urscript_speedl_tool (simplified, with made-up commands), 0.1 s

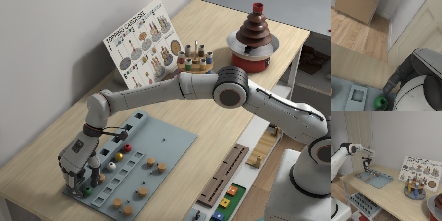R -259 1249 1046, 7 100 -6, -72 1 -70, 20, tips 22 37 177, 22 96 178, 9 62 105, -14 57 94, -31 56 84. Base. Camera 1290, 0 66 76, 100 0 0

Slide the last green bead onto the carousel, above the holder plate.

speedl(in_tool([-0.003, 0.002, 0.032, 0.00, 0.00, 0.00]), a=5)
rq_move(218)
set_thumb([0.000, 0.000, 0.000])
set_index([0.000, 0.000, 0.000])
set_middle([0.000, 0.000, 0.000])
set_ring([0.000, 0.000, 0.000])
set_little([0.000, 0.000, 0.000])
set_base([0.000, 0.000, 0.00])
